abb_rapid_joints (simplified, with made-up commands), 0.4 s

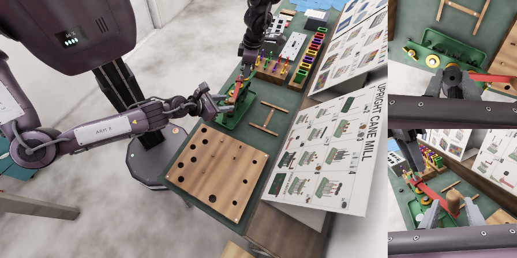R joints 49 5 -92 86 -13 -13 53, 355 306 219, 11 89 -44, 99 -13 -3, 44. L joints 80 105 -98 120 -74 -7 144, 280 463 226, 0 0 -100, 65 -76 -1, 32. Torso joints 832. Base. Camera 680 18 766, -47 20 -86, 53 84 -9
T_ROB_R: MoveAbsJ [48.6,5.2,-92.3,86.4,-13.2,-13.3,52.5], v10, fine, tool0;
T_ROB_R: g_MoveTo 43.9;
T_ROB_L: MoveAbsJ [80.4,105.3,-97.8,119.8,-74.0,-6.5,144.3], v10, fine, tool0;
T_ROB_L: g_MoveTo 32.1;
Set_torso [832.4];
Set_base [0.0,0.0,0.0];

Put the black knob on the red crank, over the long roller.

T_ROB_R: MoveAbsJ [45.4,-1.3,-93.0,74.9,-9.6,-7.1,49.8], v150, fine, tool0;
T_ROB_L: MoveAbsJ [80.5,105.3,-97.8,119.9,-74.0,-6.5,144.4], v10, fine, tool0;
T_ROB_L: g_MoveTo 21.5;
Set_base [0.1,0.1,0.0];
